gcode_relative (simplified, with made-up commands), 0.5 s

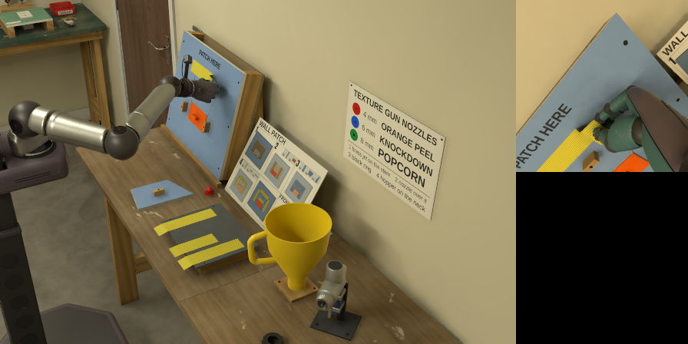R 723 57 348, 52 82 -25, 77 -57 -28, 0, tips 15 40 124, 24 51 126, 6 52 124, -10 43 56, -22 42 51. Base. Camera -215 -1934 1334, 42 74 -53, 87 -49 1

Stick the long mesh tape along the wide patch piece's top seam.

G91 G1 X0.1 Y1.7 Z-0.6
M100 (thumb) -1.2 0.2 0.2
M100 (index) 0.0 -0.9 -0.5
